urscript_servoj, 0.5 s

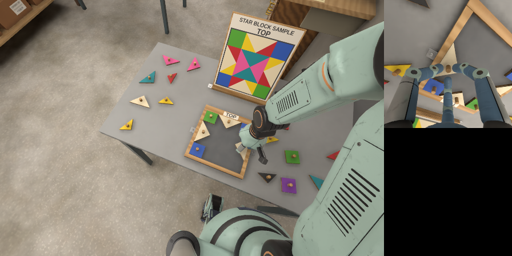R joints -18 26 136 -11 11 -62, 299 106 46, 0 0 -100, -3 100 0, 23, tips 0 -19 146, 16 9 146, -19 10 146. Torso joints 287. Base. Head 21 67. Camera 27 231 714, 37 14 -92, 36 -93 0
servoj([-0.3164, 0.4482, 2.3795, -0.1984, 0.1995, -1.0891])
rq_move(213)
set_thumb([0.000, -0.019, 0.146])
set_index([0.016, 0.009, 0.146])
set_middle([-0.019, 0.010, 0.146])
set_torso([0.287])
set_base([0.000, 0.000, 0.0000])
set_head([0.3656, 1.1664])

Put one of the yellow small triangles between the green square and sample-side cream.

servoj([-0.1664, 0.4065, 2.2077, -0.0622, 0.4081, -1.2043])
rq_move(199)
set_thumb([0.000, -0.023, 0.147])
set_index([0.021, 0.012, 0.146])
set_middle([-0.021, 0.012, 0.146])
